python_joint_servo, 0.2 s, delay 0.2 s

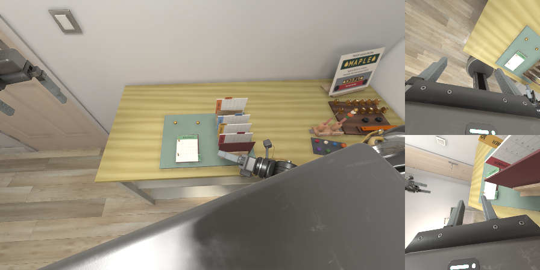R joints 18 65 -100 140 47 -8 -102, 324 -181 933, 72 66 -21, 20 -49 -85, 38. L joints 132 31 -123 100 -75 33 153, 525 277 1162, 0 0 -100, 0 -100 0, 110. Torso joints 772. Base. Head -20 57. Camera 115 -24 1454, 51 -19 -84, -34 -94 0
right.servo_j([0.313, 1.127, -1.752, 2.441, 0.829, -0.145, -1.776])
right.gripper.move(0.038)
left.servo_j([2.299, 0.537, -2.151, 1.745, -1.303, 0.572, 2.674])
left.gripper.move(0.110)
torso.move(0.772)
base.move(0.000, 0.000, 0.000)
head.move(-0.351, 1.002)

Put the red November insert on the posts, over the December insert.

right.servo_j([0.508, 1.459, -1.708, 2.428, 0.473, 0.040, -1.665])
right.gripper.move(0.032)
